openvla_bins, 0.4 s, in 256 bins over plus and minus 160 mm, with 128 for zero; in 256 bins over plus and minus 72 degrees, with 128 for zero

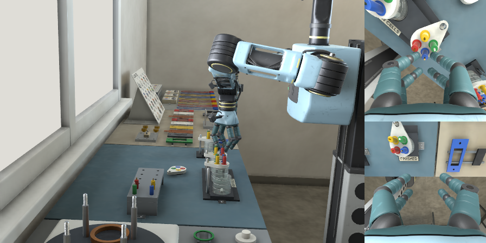R 196 -37 1753, -3 98 22, 2 -22 98, 55, tips 18 -35 131, 19 35 131, -19 36 131, -19 -35 131. L 158 89 1514, -2 98 20, -68 -16 71, 18, tips 19 17 132, 19 -18 131, -19 -13 130, -19 13 130. Base. Camera 1313, 3 -98 -22

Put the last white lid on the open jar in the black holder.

128 128 128 128 128 128 125 128 128 128 128 128 128 128 128 128 128 128 128 128 117 126 128 128 128 41 128 128 128 128 128 128 128 127 129 128 129 128 128 128 128
